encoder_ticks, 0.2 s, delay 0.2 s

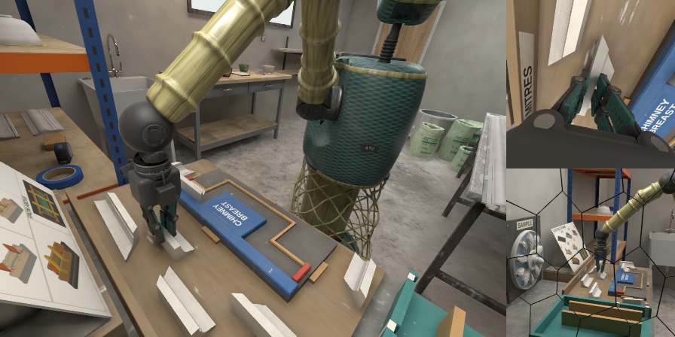R joints 139 6 -31 97 22 -46 80, 707 -546 69, 0 0 -100, -83 56 0, 14. Torso joints 538. Camera 1048 -313 447, -86 -11 -49, -18 98 8
3625,2120,1691,3155,2300,1529,2961,14,538

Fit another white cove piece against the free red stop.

3662,2137,1726,3164,2231,1529,3023,0,538
